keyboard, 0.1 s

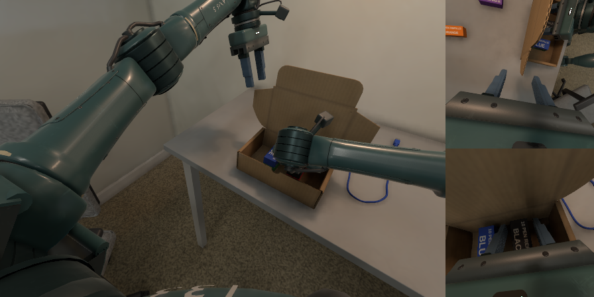R 219 370 392, 45 67 59, 80 -1 -60, 54. L 90 211 534, 24 95 -19, -60 0 -80, 54. Base. Camera 413, 0 65 76, 100 0 0

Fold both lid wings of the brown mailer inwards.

R> a2 r14 s2
